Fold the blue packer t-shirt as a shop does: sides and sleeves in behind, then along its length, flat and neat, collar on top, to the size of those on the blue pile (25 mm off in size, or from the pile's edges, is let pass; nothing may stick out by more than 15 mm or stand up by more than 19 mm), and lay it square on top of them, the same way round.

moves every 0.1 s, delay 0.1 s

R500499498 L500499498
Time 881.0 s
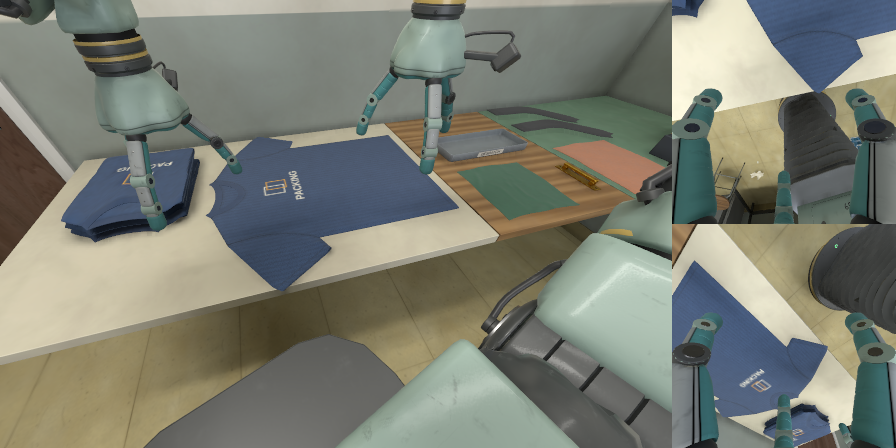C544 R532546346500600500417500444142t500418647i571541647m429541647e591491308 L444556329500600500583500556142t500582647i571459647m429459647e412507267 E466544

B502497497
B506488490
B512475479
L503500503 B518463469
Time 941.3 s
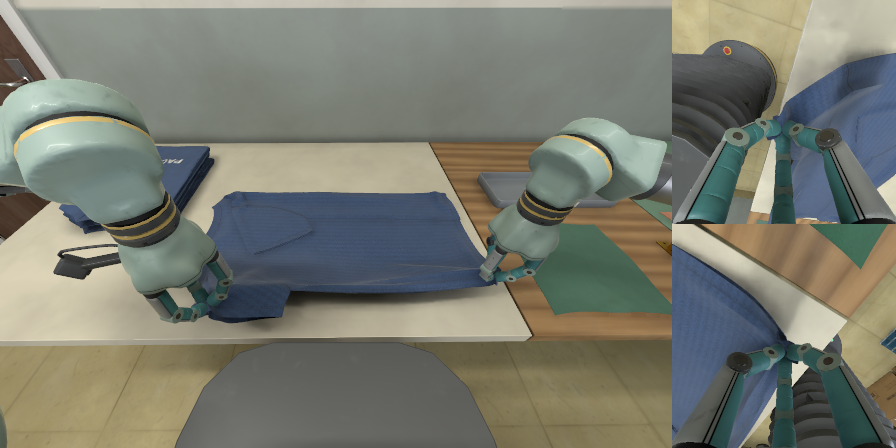C545 R576601318500600500500500400003t500493647i507507647m491506647e635546280 L455584294500600500427500569002t500506647i508493647m492494647e387541299 E500545

R499488484 L500480490
R499488484 L500481490
R500488485 L500481491
R500489485 L499482491
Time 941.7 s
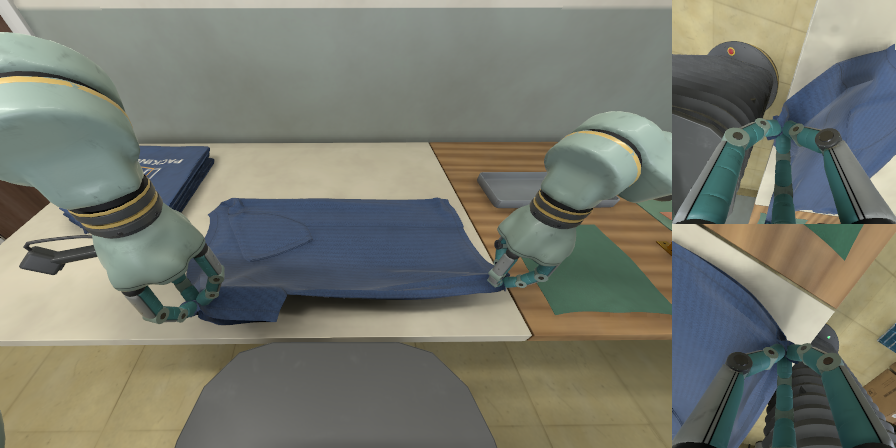C545 R576598313499600499500499400003t500493647i507507647m491506647e636545277 L455577291500600500427500569002t500506647i508493647m492494647e388537299 E500545

R500489485 L499483491
R499490486 L499484492
R499490488 L500485493
R499492489 L500487494
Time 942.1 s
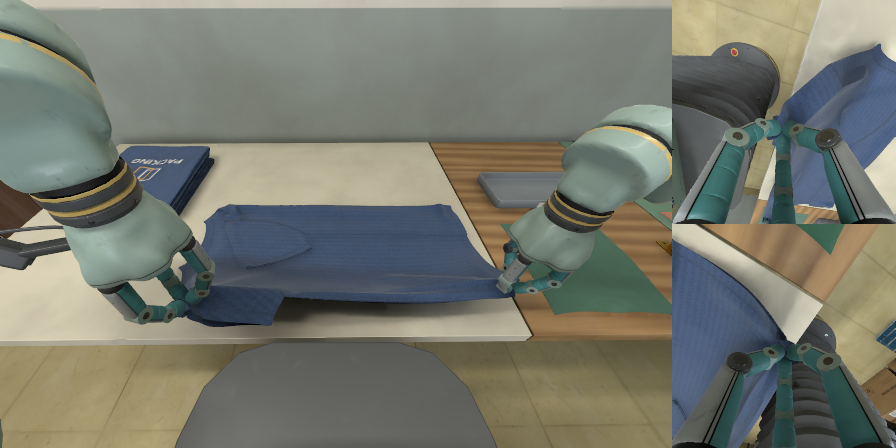C545 R576594308499600499500499400003t500493647i507507647m491506647e637543275 L455572288500600500427500569002t500506647i508493647m492494647e389533299 E500545

R500493492 L500490495
R500495493 L499493496
hold
hold
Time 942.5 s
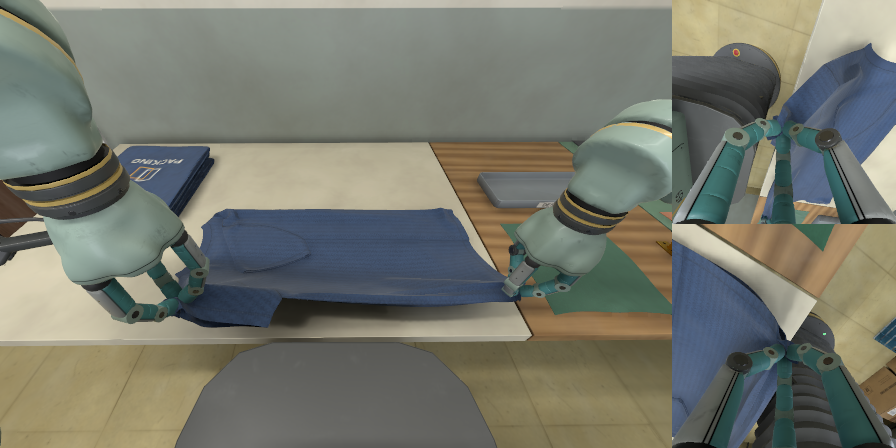C545 R576592305499600499500499400003t500493647i507507647m491506647e638543273 L455568287500600500427500569002t500506647i508493647m492494647e390530298 E500545

L500499499
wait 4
L499499498501500500500
hold
R499499500 L499499500
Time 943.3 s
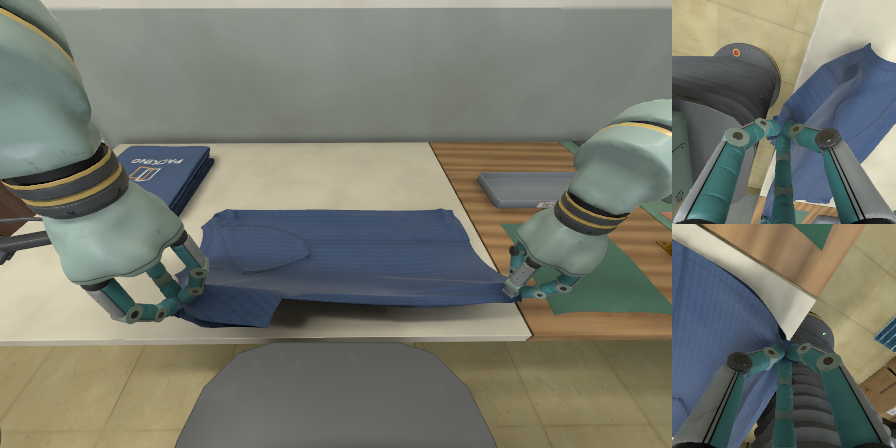C545 R576592305499600499500499400003t500493647i507507647m491506647e638543273 L455568287500600500427500569002t500506647i508493647m492494647e390530298 E500545

R499501500 L500499503
R499502501499500499500 L500500507499500500500
R500504502 L500501509
R500505504498500500500 L500502511498499500500
